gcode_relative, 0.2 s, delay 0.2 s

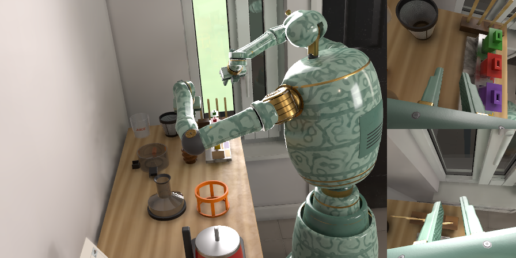R 619 -96 211, 58 -32 -75, -48 -87 0, 27. L 588 209 176, 41 -46 -79, -75 -67 0, 27. Base. Camera -740 1445 1040, 65 -61 -46, -72 -69 -10

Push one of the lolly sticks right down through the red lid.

T1 G91 G1 X1.3 Y29.5 Z-8.7 A-0.2 B-0.2 C-6.4 S27.3
